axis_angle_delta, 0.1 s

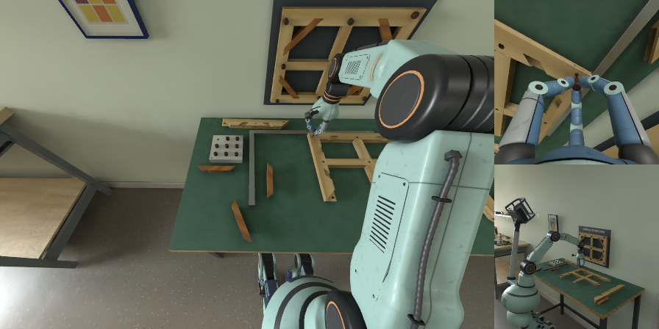R 556 -71 62, 1 0 -100, 100 1 1, 10, tips 0 -13 146, 11 6 146, -12 7 145. Base. Camera 49 211 560, 55 1 -83, 1 -100 0

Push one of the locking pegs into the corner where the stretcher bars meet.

position: -0.1 -0.1 -0.1; rotation: 0.72 -0.70 0.00 2.1; gripper: 0.0; thumb: 0.0 1.1 -0.6; index: -1.5 -0.8 -0.9; middle: 1.4 -0.8 -0.8
base: 0.0 0.0 0.0
